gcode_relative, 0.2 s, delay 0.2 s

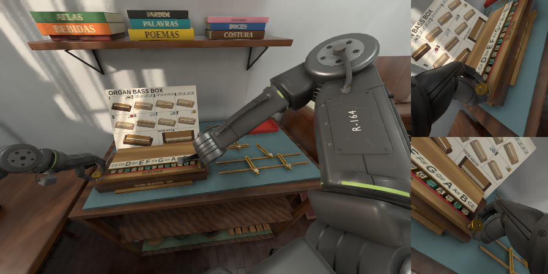R 450 -160 99, -1 0 -100, 97 -26 -1, 22, tips 12 22 104, 20 57 105, 5 56 104, -8 34 49, -18 34 44. L 554 205 99, -1 1 -100, -63 78 1, 22, tips 12 -22 104, 19 -56 104, 5 -57 104, -8 -34 49, -18 -33 44. Base. Head -24 40. Camera 131 -34 520, 70 -31 -64, -41 -91 0

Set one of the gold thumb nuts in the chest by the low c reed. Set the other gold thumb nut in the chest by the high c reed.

T1 G91 G1 X-0.3 Y0.1 Z-1.0 A0.0 B0.1 C15.0 S6.9
T1 M100 (ring) -1.0 1.0 -0.6
T1 M100 (little) -0.2 0.9 -0.6
T2 G91 G1 X-1.3 Y-0.3 Z-0.4 A0.0 B0.4 C14.8 S7.1
